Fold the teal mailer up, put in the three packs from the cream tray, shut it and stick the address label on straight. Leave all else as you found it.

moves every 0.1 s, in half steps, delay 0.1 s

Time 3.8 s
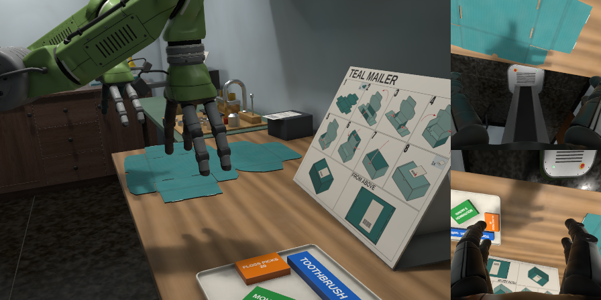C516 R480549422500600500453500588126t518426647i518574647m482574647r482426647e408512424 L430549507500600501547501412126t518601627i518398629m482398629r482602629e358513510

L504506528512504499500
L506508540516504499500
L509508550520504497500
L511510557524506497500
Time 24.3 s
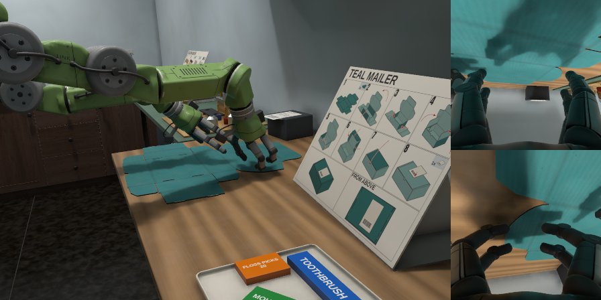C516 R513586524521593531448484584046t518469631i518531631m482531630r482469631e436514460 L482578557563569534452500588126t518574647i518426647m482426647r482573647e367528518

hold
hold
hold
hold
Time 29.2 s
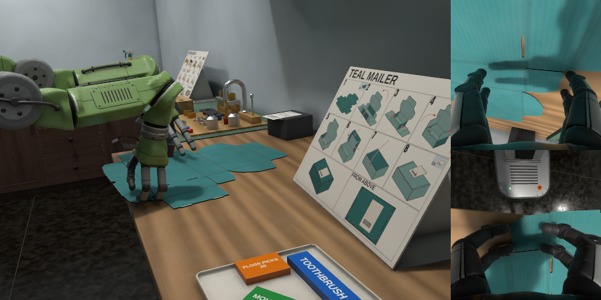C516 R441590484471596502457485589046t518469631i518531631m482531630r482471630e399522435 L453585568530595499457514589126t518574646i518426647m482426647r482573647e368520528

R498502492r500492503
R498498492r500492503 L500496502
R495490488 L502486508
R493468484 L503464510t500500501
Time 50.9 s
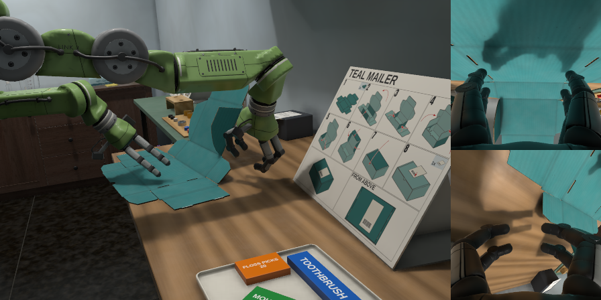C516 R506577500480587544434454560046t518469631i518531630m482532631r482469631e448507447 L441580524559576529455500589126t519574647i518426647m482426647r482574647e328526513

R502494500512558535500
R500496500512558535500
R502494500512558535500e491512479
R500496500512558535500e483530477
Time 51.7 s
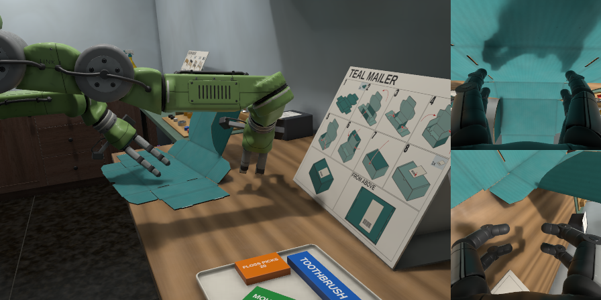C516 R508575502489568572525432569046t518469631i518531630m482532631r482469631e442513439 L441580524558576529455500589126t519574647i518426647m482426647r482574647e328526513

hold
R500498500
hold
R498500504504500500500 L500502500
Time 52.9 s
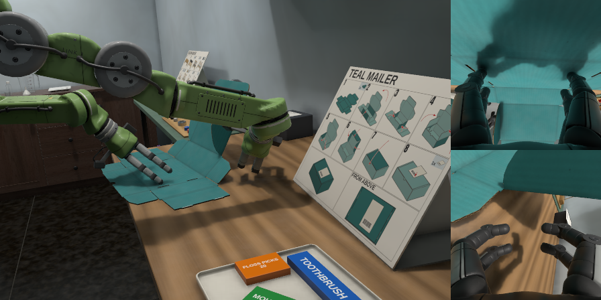C516 R507576523489551585533421552046t518469631i518531630m482532631r482469631e448513446 L442585523560575530454502589126t516577646i518427647m482426647r482574647e329528513

R479504559 Lt503496501i500499499
R477502553500498498500
R465488526503486488500e464528502 Lt504495502
R452472495507474478500e449542481
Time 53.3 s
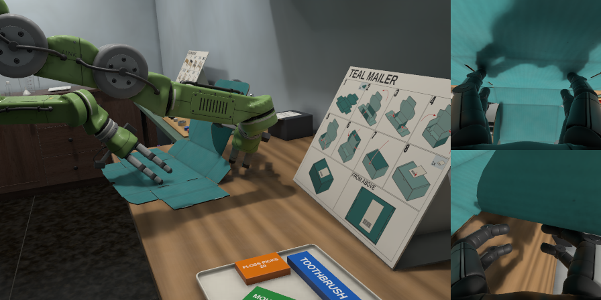C516 R502576533488551585530420552046t518469631i518531630m482532631r482469631e446514451 L442586523559575530454501589126t516577645i518426646m482426647r482574647e329528513

R441470481508468473500 Lt504494503
R441470479508466473500
R439476480503466484500 Lt505493503i500500501
R439480482496464494500
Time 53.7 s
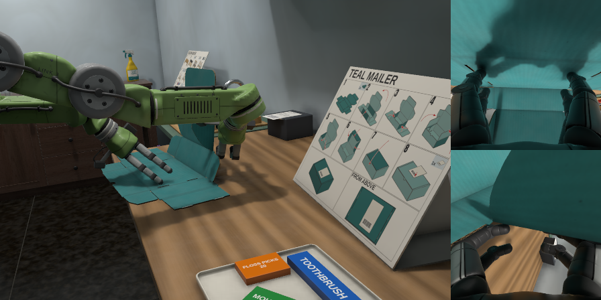C516 R489569529479551584502415552046t518469631i518531630m482532631r482469631e435522447 L442585523559575530454501589126t517576646i518426646m482426647r482574647e330527513

R439488484488464499500 Lt505492503
R439496484482466501500 Lt505492502
R441506483476470499500 L492534500500500502500
R443518483470476496500 Lt505492502
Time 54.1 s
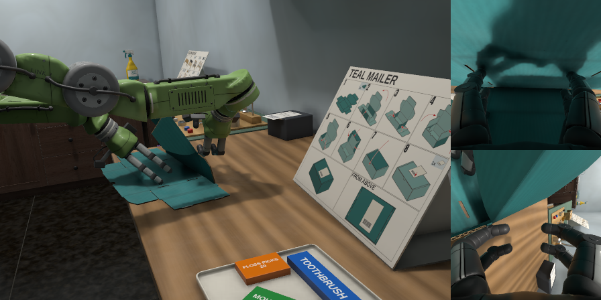C516 R475568525460559570486421559046t518469631i518531630m482532631r482469631e432521447 L442585523559575530454500589126t518576646i518425647m482426647r482574647e330527513

R451528487467484492500 Lt505491503
R461534492469492488500
R472536496473494486500 Lt505490503i500501500
R480534497475496485500
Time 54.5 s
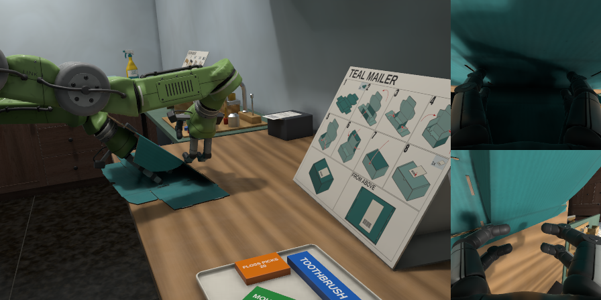C516 R465574522461578548471440575044t518471630i518531630m482532631r482469631e426521450 L442585523560574530454501589126t518576646i518426647m482426647r482574647e329527513

R482536497477498487500 Lt505490504
R482534497483500491500t500497501 Lt505489504
R492506494504504506500t500496502
R502478492527508522500t501495502
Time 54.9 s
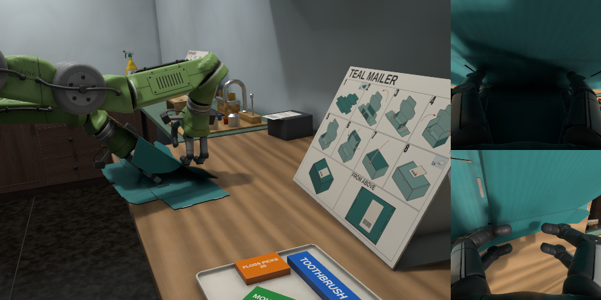C516 R464576522465585539466450579044t518471630i518531630m482532631r482469631e424521452 L442585523559574530454500589126t518575646i518425646m482426647r482574647e329527513

R522464497538510528500t501495502 Lt506489504
R540462504541510524500 Lt506488504i500502502
R557468513541510516500 L494534502i500503502
R563478516539508510500
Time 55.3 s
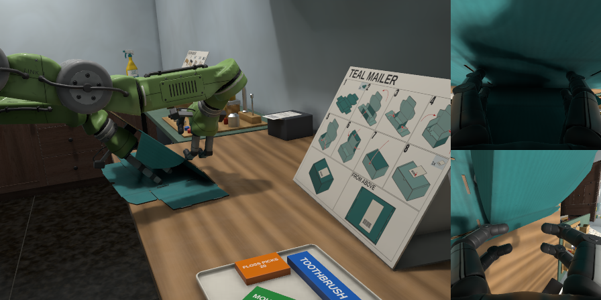C516 R470568523456564562480425563048t519467631i518531630m482532631r482469631e431519449 L442585523559575530455500589126t518575646i518425647m482426647r482574647e330527513

R565492520534506502500
R567504518532504494500t500500499 Lt505488503
R565508508525504491500t500501499
R564510494517504489500t499502499 Li500504501
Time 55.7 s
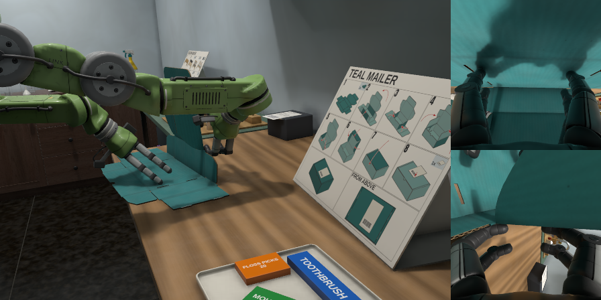C516 R484567527458549576480413545048t519467631i518531630m482532631r482469631e443516449 L442585523559575530455500589126t519575646i518425646m482426647r482574647e330527513

R559506475509502487500 Lt505487503
R554500457501502488500t500502500
R547496441489502489500t500501500 Lt505487504i500505502
R544494429481502487500
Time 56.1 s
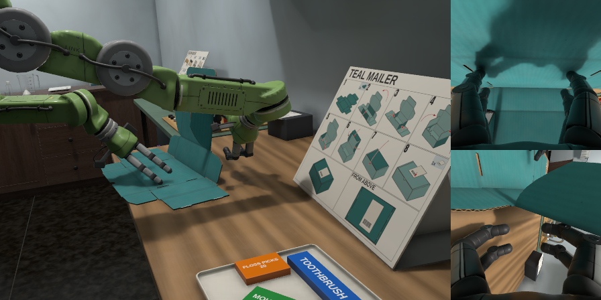C516 R495567518462552577473415544046t518469630i518531630m482532631r482469631e449512446 L442585523559575530455500589126t519575646i518424646m482426647r482574647e330527513

R541492419477502485500 Li500506502
R537492420475502485500
R523494451483502491500 Lt504486505i500506503
R509498485 Li500506503
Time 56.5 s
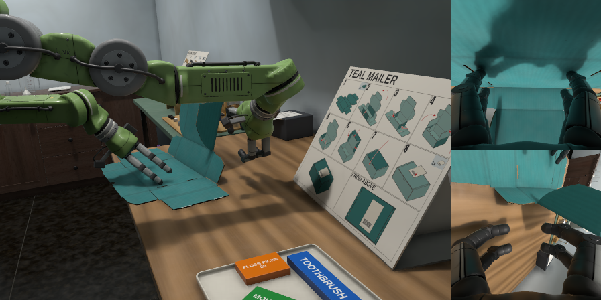C516 R502566503469566569466425557046t518469630i518531630m482532631r482469631e449512441 L442585523559575530455500589126t519575646i518425646m482426647r482574647e330527513

Li500506503
Lt504485504i500507503
hold
R502502502498500500500
R492488500486500495500t500507500i500495500m500494500r500505500 Li500508503
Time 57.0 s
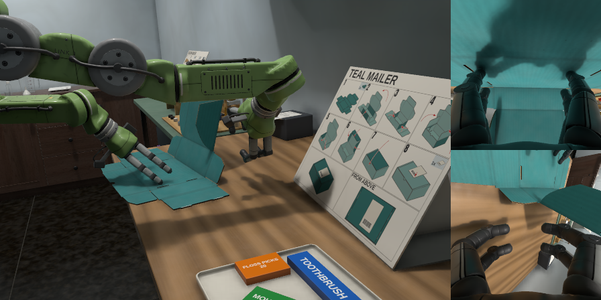C516 R503566502470567568466426558046t518469630i518531630m482532631r482469631e449512441 L442585523559575530455500589126t519575646i518425646m482426647r482574647e330527513

R476462499465504484500m500489500
R464444500449506477500i500495500m500495500r500505500
R460436500444508475500t500503500i500495500m500495500r500505500 Li500508503
R460436502442508475500i500495500m500497500r500505500
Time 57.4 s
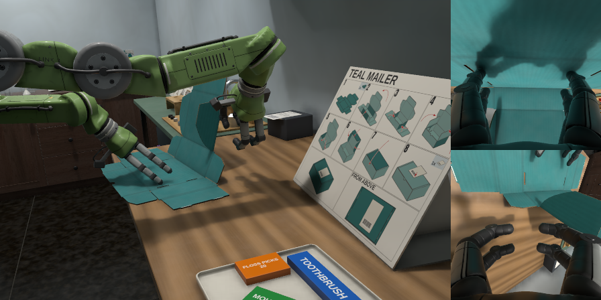C516 R498559502479583551461445574035t518475630i518526630m482524631r482474630e439512444 L442585523559575530455500589126t519575646i518425646m482426647r482574647e330527513

R462438502442506475500 Li500509503
R459440516447506477500t500502500 Lt504485504
R452446541455506481500t500500499i500497499m500497499r500503499
R448456567467504488500t500504498i500491496m500491496r500509496 Li500510503
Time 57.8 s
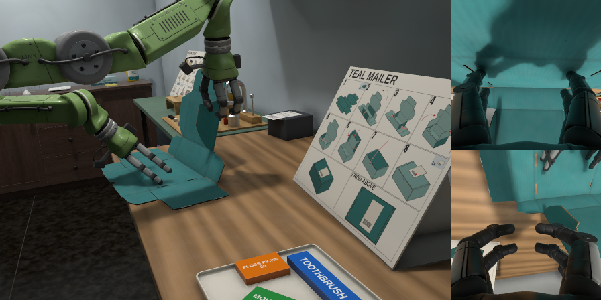C516 R488544503502599510460491591028t518478631i518522630m482521631r482478630e427504456 L442585523559575530455500589126t518575646i518425646m482426647r482574647e330527513

R449470587t500499500i500499500m500499500r500501500
R464484572t500501501i500502501m500502501r500498501
R484494535500500500500m500505502 Li500511504
hold
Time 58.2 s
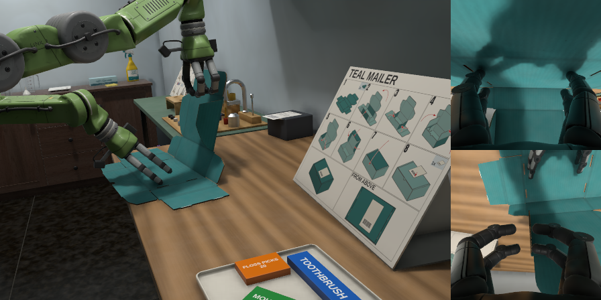C516 R479538517505600500461502592024t518478630i518518629m482518630r482482629e425498464 L442585523559575531454500589126t518575646i518424645m482426647r482574647e330527513

Li500512505
hold
Li500512505
R504502500 Lt504484505
